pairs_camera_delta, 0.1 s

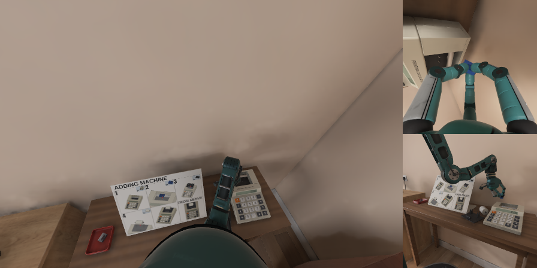R 181 227 802, 23 9 97, 3 -100 9, 6, tips 0 -12 151, 10 6 152, -10 6 152. Base. Head 3 45. Camera 858, 0 -71 -70

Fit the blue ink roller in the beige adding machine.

position x=+9 y=+1 z=+1 rotation rx=-5.5 ry=-1.5 rz=-13.4 grip=-6 thumb thumb_x=+0 thumb_y=+9 thumb_z=-4 index index_x=-12 index_y=-8 index_z=-7 middle middle_x=+12 middle_y=-8 middle_z=-7 | base forward=+0 left=+0 turn_left=+0.0
